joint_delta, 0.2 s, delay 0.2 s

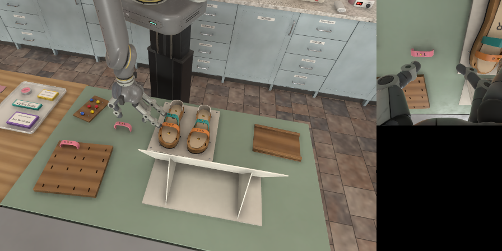R joints -12 46 11 129 -50 11 -46, 412 151 108, -1 1 -100, -34 94 2, 81, tips 0 -55 176, 30 125 156, 0 50 178, -30 120 161. Torso joints 959. Base. Camera 919 664 847, -59 -30 -75, -51 86 6

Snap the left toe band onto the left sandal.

R520533445494477447490499t500501500i500500501m500500500r500502498 B500500500
